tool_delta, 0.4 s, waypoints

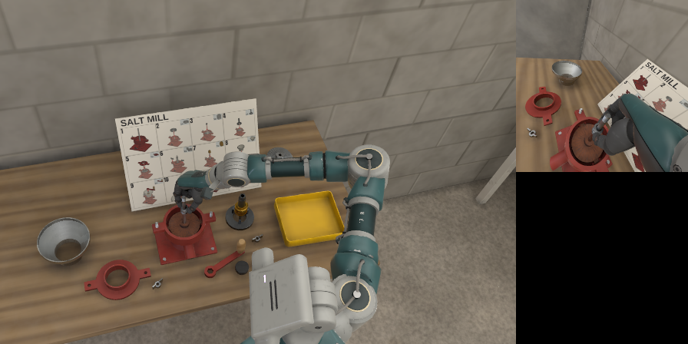R -81 1212 771, -17 96 -22, -86 -4 52, 7, tips 15 31 124, 15 61 125, 7 45 62, -10 42 56, -22 42 51. Base. Camera 2153, 8 80 60, 100 -10 0

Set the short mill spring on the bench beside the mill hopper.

R522503427500500500493t501510497i502488496m500500500r500500500l501500500 B500500500
